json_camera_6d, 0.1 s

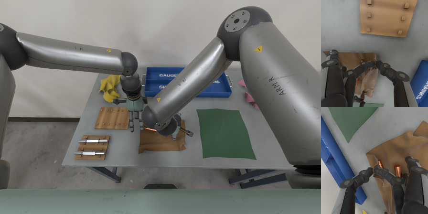R 78 82 686, 26 10 96, -39 92 1, 0, tips 0 -11 144, 23 78 145, 0 5 144, -23 78 144. L -112 38 700, 0 58 81, 0 -81 58, 0, tips 0 12 144, 23 -88 140, 0 -5 144, -23 -78 145. Base. Head 0 54. Camera 669, 0 -58 -81
{"right": {"position": [0.078, 0.082, 0.686], "rotation": [0.883, 0.380, -0.277, -0.392, 0.920, 0.010], "gripper": 0.000, "thumb": [0.000, -0.011, 0.144], "index": [0.023, 0.078, 0.145], "middle": [0.000, 0.005, 0.144], "ring": [-0.023, 0.078, 0.144]}, "left": {"position": [-0.112, 0.038, 0.700], "rotation": [-1.000, 0.001, 0.003, 0.001, -0.812, 0.584], "gripper": 0.000, "thumb": [0.000, 0.012, 0.144], "index": [0.023, -0.088, 0.140], "middle": [0.000, -0.005, 0.144], "ring": [-0.023, -0.078, 0.145]}, "base": [0.000, 0.000, 0.000], "head": [-0.001, 0.949]}

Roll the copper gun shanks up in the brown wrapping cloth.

{"right": {"position": [0.078, 0.074, 0.691], "rotation": [0.883, 0.380, -0.276, -0.392, 0.920, 0.011], "gripper": 0.000, "thumb": [0.000, 0.000, 0.138], "index": [0.023, 0.078, 0.145], "middle": [0.000, -0.010, 0.136], "ring": [-0.023, 0.077, 0.145]}, "left": {"position": [-0.115, 0.036, 0.702], "rotation": [-1.000, 0.000, 0.002, 0.001, -0.812, 0.584], "gripper": 0.000, "thumb": [0.000, 0.000, 0.139], "index": [0.023, -0.089, 0.140], "middle": [0.000, 0.010, 0.136], "ring": [-0.023, -0.078, 0.145]}, "base": [0.000, 0.000, 0.000], "head": [-0.003, 0.949]}
